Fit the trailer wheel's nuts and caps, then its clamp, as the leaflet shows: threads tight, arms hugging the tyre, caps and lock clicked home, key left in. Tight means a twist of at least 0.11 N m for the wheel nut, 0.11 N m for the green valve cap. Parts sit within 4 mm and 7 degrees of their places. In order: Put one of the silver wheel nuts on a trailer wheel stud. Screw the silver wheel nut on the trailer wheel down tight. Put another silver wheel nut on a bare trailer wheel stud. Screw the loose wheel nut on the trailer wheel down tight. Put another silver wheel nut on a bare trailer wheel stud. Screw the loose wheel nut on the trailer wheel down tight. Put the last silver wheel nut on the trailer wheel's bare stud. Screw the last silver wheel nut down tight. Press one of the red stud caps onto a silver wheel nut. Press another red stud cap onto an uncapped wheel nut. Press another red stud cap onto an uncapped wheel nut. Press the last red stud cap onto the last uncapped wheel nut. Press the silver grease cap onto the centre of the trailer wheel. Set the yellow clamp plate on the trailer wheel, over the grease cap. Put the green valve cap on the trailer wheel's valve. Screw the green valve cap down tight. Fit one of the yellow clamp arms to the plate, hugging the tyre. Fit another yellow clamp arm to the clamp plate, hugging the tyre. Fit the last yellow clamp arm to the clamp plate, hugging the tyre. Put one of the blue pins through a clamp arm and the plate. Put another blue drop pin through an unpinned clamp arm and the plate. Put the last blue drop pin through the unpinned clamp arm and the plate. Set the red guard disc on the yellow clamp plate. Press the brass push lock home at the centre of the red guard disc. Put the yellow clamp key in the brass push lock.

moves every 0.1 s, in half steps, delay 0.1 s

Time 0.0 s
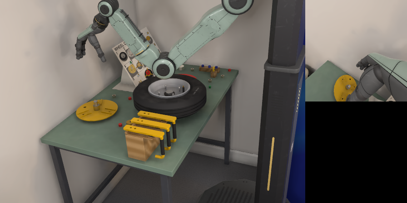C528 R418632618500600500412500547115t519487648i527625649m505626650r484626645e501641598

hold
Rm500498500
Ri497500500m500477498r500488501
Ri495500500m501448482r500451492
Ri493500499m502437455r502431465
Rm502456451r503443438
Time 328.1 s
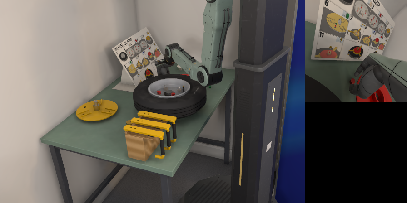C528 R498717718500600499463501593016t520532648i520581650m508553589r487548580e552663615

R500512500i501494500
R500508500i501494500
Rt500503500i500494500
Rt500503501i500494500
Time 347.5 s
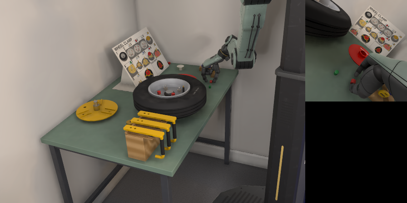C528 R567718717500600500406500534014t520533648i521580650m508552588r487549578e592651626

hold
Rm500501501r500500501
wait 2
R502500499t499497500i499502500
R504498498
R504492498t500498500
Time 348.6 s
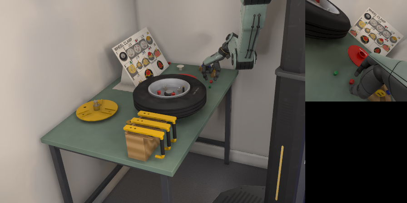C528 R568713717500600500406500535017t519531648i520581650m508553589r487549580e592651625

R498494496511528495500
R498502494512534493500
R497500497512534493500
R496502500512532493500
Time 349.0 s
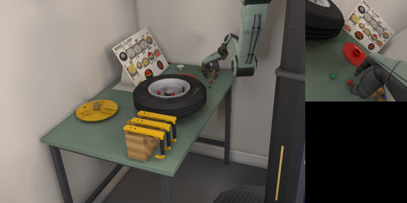C528 R568712716505600508417500556016t519531648i520581650m508553589r487549580e590657613

R497502499511534491500
R497502497511534489500
R497500497511534489500
R496500500511534489500
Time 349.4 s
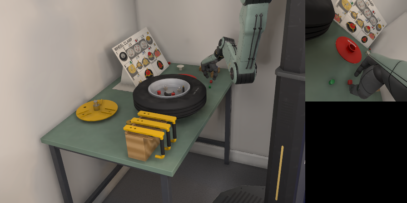C528 R568713716514598512432500573016t519531648i520581650m508553589r487549580e588660606

R496500500511532489500
R496502500508532488500
R496502500507534486500
R496502500507534486500
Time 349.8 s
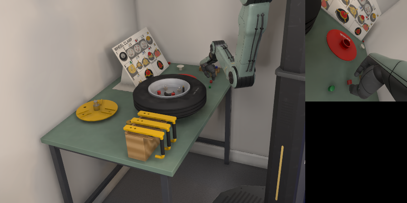C528 R568713716527595513456500590016t519531648i520581650m508553589r487549580e584661599

R496502500507532486500
R496502502504532485500
R496502502503534486500
R494502502503534486500
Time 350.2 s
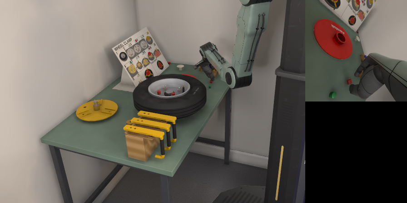C528 R568713716540591508480500598016t519531648i520581650m508553589r487549580e581661601

R495500504502534484500
R497500503500534485500
R496502502498534486500
R496502502498534486500
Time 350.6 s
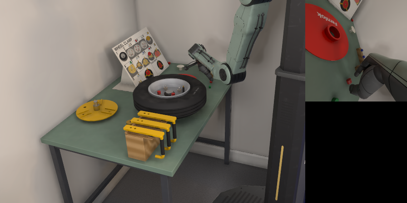C528 R567713717549587499503500600016t519531648i520581650m508553589r487549580e576659606

R497502503498534486500
R498502505496532486500
R498500505495530487500
R497500503497518493500
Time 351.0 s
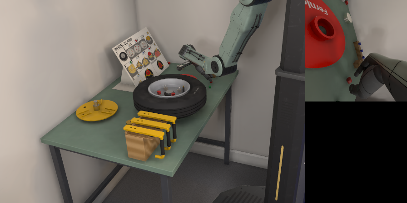C528 R567713717556581482531500595016t519531648i520581650m508553589r487549580e566651621

R498500501498506496500
R501500497
hold
hold
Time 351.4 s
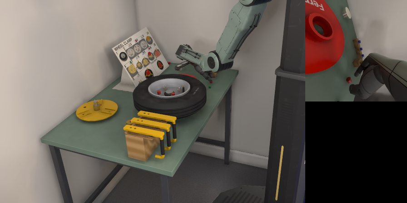C528 R567713717557580480533500594016t519531648i520581650m508553589r487549580e565649622

R500508500501498502500
R498516501501496502500
R500518500500496500500
R500518500t500501500i500497500
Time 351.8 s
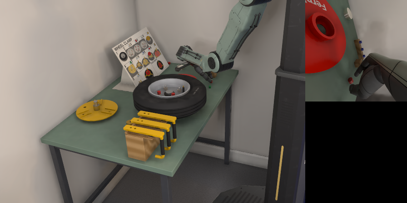C528 R567716717557580481532500595016t519531648i520581650m508553589r487549580e565650622

R500516500t500504500i501494500
R500512500i501494500
R500506500t500504500i501494500
Rt500503500i501494500
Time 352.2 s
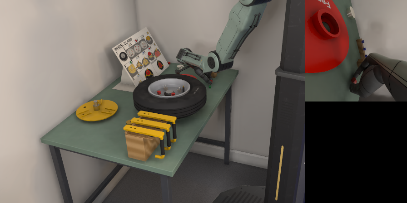C528 R567719717557580481531500595010t520535648i521575650m508553589r487549580e565649623

Rt500503500i501494500
Rt500504500i501493499
Rt500504500i501493499
Rt500502499i501495498
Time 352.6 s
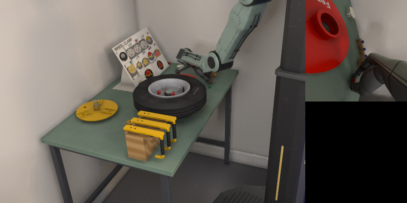C528 R567718717557580482531500595005t520537649i521571651m508553589r487549580e565649623

Rt500506498i501492497m500500496r500500497
Rt501506498r500500496
Rt501508498m500500496
Ri501492498m500500496r500500497
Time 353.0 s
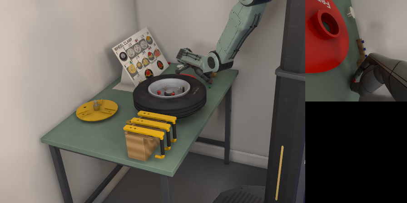C528 R567719717557580481531500595004t519538648i522569650m508553585r487549576e565649623

R500500500m500500496r500500497
Rm500500496r500500497
Rt501507498i501493498m500500496r500501497
Rt501504499i501496499r500501497
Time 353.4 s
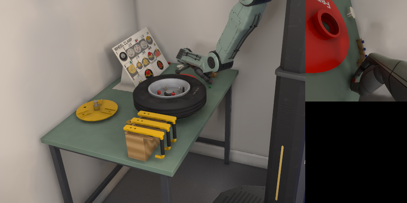C528 R567718717557580481531500595004t519538648i521569650m508553580r487549572e565649623

Rm500500499r500501499
Rm500500501
R500500500m500500502r500500502
hold
R500496500
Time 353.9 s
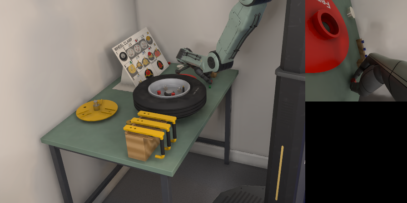C528 R567718717557580481531500595005t520537648i522569651m508553580r487550571e565649623

R500492500501500502500
R504488498504500516500
R507488497511500530500
R509490496513500536500
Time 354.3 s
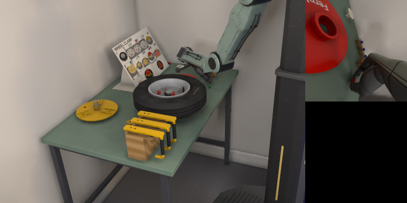C528 R567717717553583482531500595005t520537648i522569651m508553581r487550572e567651620

R507492497511500537500
R506494498510500535500t500506499i500494498
R508496499512500534500t501507499m500500499r500500499
R510498498513500536500i501493498m500500498r500501498
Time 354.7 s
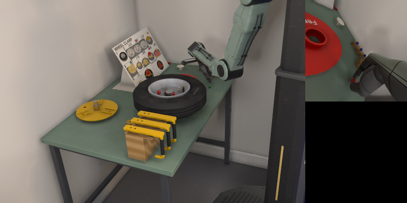C528 R567716717526596492531500595004t520537649i521569650m508553581r487550572e577658609

R509498496511500537500i501494498
R509500496511500537500t501506498i501495498r500501498
R507502497513500536500t500505499r500500499
R508502499513500536500
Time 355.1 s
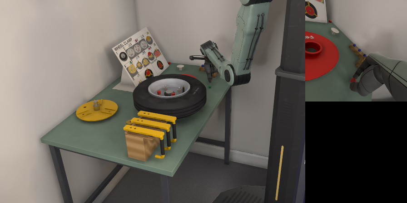C528 R568716716498600501531500595004t520538649i522569650m508553579r487551570e583661601

R510502498511500537500t500506498i501494498
R509504496511500537500i501495499
R507504497513500536500t501507498i501494499
R507506497513502536500t501506499i501495499
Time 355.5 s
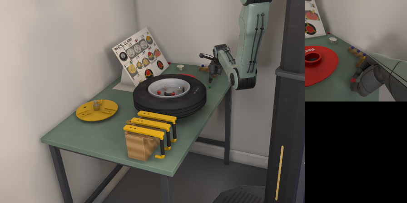C528 R569716716474596508530500595004t520538648i522569650m508553579r487551570e587662596

R507506497511502537500i501493498
R507508497511500537500t501507499i501492498m500500499
R507508497511500537500t501506498i501493498
R506512498512500534500t501507498r500500499
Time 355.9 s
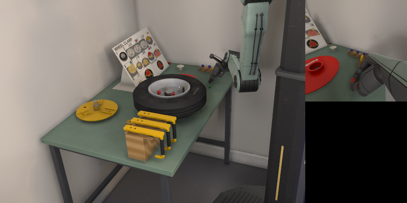C528 R569717716449585516531500595004t520538649i522569651m508553579r487551570e589663591

R506514498512500532500t501508498i501492498m500501499
R504510498507500521500m500501498r500501498
R502504499
R500504500501502502500t501506498i501493497
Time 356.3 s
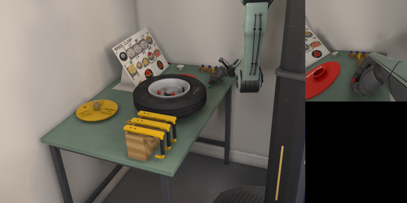C528 R569718716432570522531500595004t520538648i522569651m508554577r487551569e591663590

Rt500504499i500495498
R499502498500500500500t500502500i500499500
Rt500501500i500500501
Rt500499500i501500500
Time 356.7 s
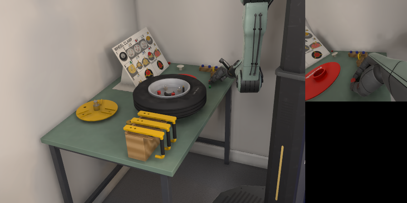C528 R569719716432569523531500595005t520538648i521570651m508554576r487552568e591663590

Ri500500499
Rt500498500
Rt500497500i500503500
Rt499493500i499508500m500500502r500499503
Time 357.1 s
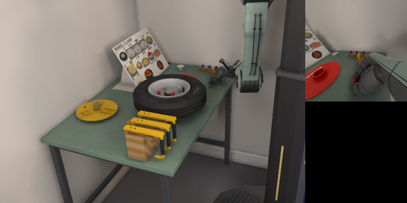C528 R570719716432569522531500595007t521536649i522571651m508554576r487552568e591663590

Rt499489500i499510500m500497505r500498507
Rt499490500m500499508r500497508
Rt498492500m500500504r500499506
Ri499500500m500500503r500499505
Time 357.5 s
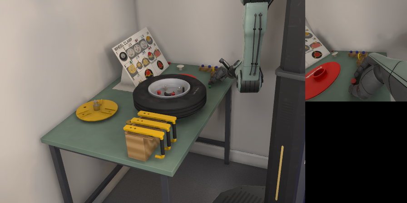C528 R570719716432569522531500595020t520527649i521581651m508552582r487549574e591663590

Ri499499499m500500503
Rt499499500
Rm500500505r500500501
Rt499505500
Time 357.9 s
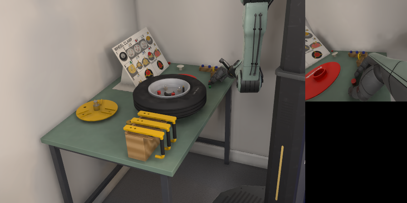C528 R570719716432569522531500595023t520524648i520581650m508552586r487548579e591663590

hold
Rt499505500
Rt499501500
Rt500503499i501496499m500501499r500500499
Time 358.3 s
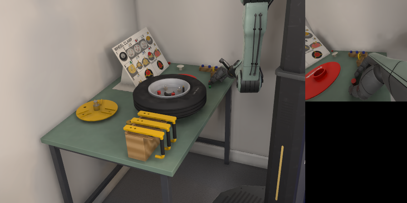C528 R569719716432569522531500595019t520528649i520581650m508552589r487548580e591663590

R499496503t500507499i501492499m500500496r500500496
R499490503i501493499
R500482500t500505499m500500496r500500496
R499480498499500498500t499498501i499506501m499500503r500500503
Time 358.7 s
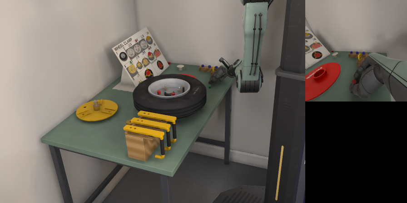C528 R569718716432570522531500595009t520534648i521574649m508552585r487548576e591663590

R500482500497494488500m499500503
R497488499493488479500i499506501m500500503r500500504
R496490500491488473500m500500502
R497492499492488471500
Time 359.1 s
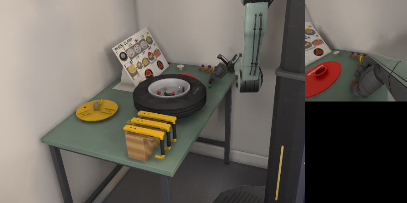C528 R569715715439577516526500597015t519532649i520580650m508552588r487548579e590663591

R497490499494486470500
R497490499494486470500
R497492499495486472500
R497494497496486471500
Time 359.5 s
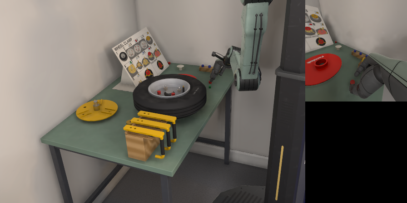C528 R570713715457590507517500599015t519532649i520581650m508552590r487548580e590663594

R497492497496488469500
R495492498496488469500
R495494498498486470500
R494494496498486470500
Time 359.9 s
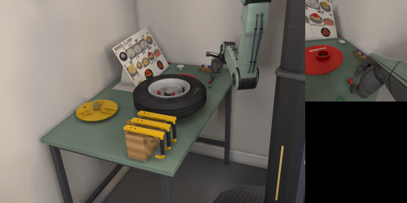C528 R570712714481598501505500600015t519532649i520581650m508552590r487548580e588662597

R494494496498486470500
R497496497499488472500
R498498496501492482500
R499498498
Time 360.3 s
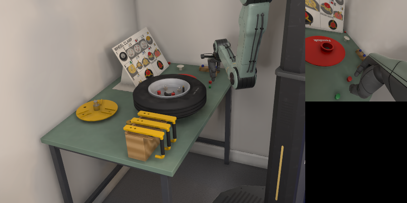C528 R570711713500600500497500600015t519532649i520581650m508552590r487548580e586662598

hold
hold
R494508507
R489516511498500501500
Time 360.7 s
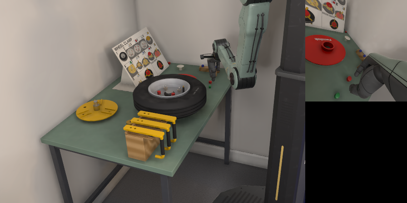C528 R570711713500600500497500600015t519532649i520581650m508552590r487548580e586662598

R487518514
R488518514
R492520508
R498520501t500502500i500499500
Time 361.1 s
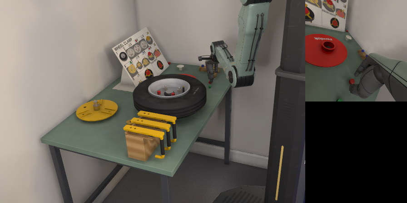C528 R567716716500600499496501600015t519532649i520581650m508552590r487548580e585661601

R500514500t500506500i500496500
R500510500i500495500
R500506500t500505500i500495500
Rt500504500i501495500
